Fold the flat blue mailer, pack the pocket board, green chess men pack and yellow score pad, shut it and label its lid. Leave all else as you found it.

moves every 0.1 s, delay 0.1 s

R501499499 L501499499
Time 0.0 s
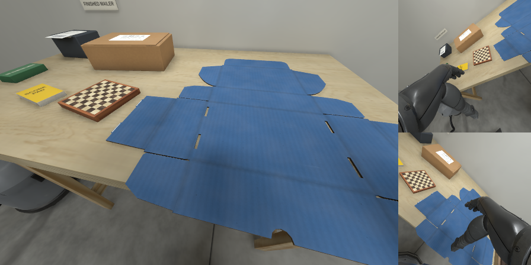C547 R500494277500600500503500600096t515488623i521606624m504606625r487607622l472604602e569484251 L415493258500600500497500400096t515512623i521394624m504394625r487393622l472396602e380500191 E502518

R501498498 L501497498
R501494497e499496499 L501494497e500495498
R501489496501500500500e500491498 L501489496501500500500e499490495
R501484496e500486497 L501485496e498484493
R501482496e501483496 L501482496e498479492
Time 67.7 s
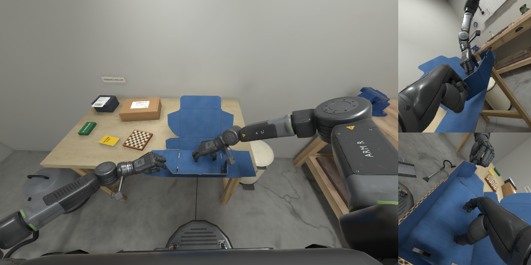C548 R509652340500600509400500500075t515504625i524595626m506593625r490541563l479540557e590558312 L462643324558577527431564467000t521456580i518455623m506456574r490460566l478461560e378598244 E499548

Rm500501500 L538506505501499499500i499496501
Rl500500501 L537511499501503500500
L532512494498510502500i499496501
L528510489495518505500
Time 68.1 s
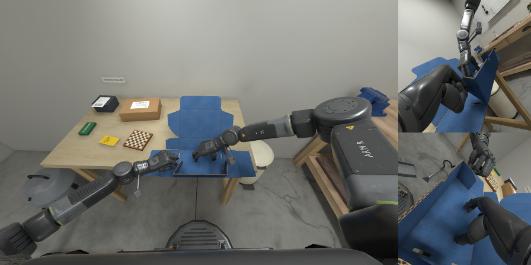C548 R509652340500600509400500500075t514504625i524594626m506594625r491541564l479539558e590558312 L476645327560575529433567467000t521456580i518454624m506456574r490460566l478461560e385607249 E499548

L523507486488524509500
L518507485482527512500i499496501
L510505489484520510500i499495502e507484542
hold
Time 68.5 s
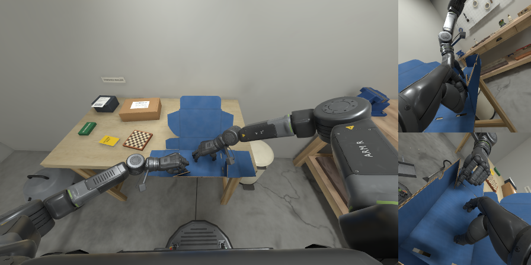C548 R509652340500600509400500500075t514504625i524594626m506594625r490541564l478539559e590558312 L485649321557582501419556480000t521456580i517454624m506456574r490460566l478461560e388603265 E499548

L495497505506492496500i499495502
L488493513518477489500
L478491517519471489500
L471488515512474492500i500498500
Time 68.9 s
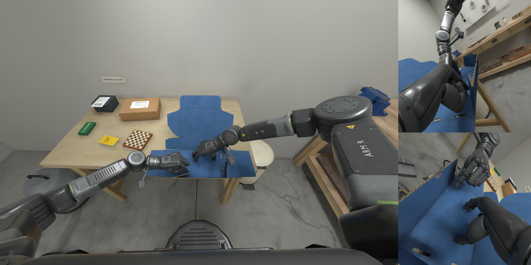C548 R508652339500600509400500500075t515504625i524595626m506594625r490541564l478539559e589558312 L484648322559581507422558478000t521456580i517449626m506456574r490460566l478461560e387603262 E499548

L466486512505482495500i500502499
L466488506501491498500i501504499
L466492499500498501500e484483486
L466496494499503503500
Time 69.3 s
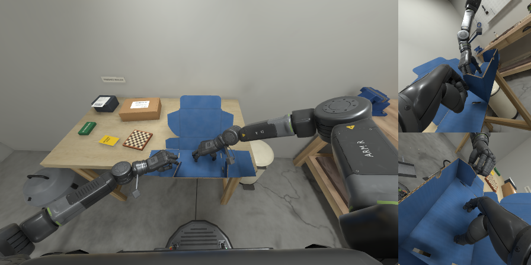C548 R509652340500600509400500500075t514504625i523594626m506594625r490541564l478539559e590558312 L472643327560574530434567466000t521456580i517450625m506456574r490460566l478461560e383605247 E499548

L468500506498508505500
L473501528498513506500
L475501546498515506500
L476501552498517507500
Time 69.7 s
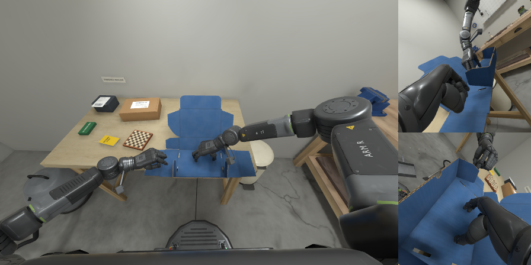C548 R509652340500600510400500500075t514504625i523594626m506594625r490541564l478539559e590558313 L459643330558578524428563471000t521456580i518452625m506456574r490460566l478461559e379599250 E499548

L477502550498516507500e526498560
L478501550498516507500e532493564
L483502548498512505500e538491562
L492503546499508504500e543490558
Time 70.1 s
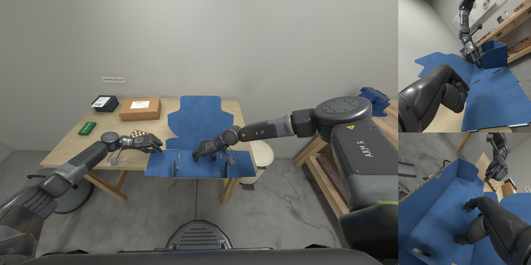C548 R509652339500600509400500500075t515504625i524594626m506594625r490541564l478539559e590558312 L449644349555583509418556487000t521456580i518452625m506456574r490460566l478461559e389599272 E499548

L503503539500504502500
L512502533500502502500
L520502520
L526501509
